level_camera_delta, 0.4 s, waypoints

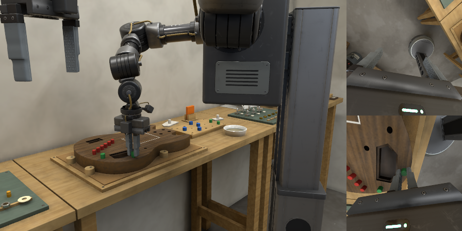R -138 362 959, 0 100 0, 90 0 -43, 14. L -184 38 459, 0 100 0, 23 0 97, 110. Base. Camera 443, 0 24 97, 100 1 0

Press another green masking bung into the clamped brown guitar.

R500517500500500499493 L497501500500500500500 B500500500
